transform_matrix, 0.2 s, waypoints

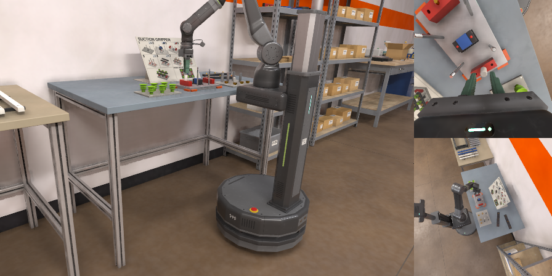R 403 288 952, 0 0 -100, -88 47 0, 32. Base. Camera -880 1415 1153, 66 -68 -33, -70 -71 5
matrix: -0.472 -0.882 0.002 0.403 -0.882 0.472 0.000 0.288 -0.001 -0.002 -1.000 0.952; gripper: 0.032
base: 0.000 0.000 0.000

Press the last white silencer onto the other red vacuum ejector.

matrix: -0.626 -0.780 0.002 0.401 -0.780 0.626 -0.002 0.235 0.000 -0.002 -1.000 0.966
base: 0.000 0.000 -0.001
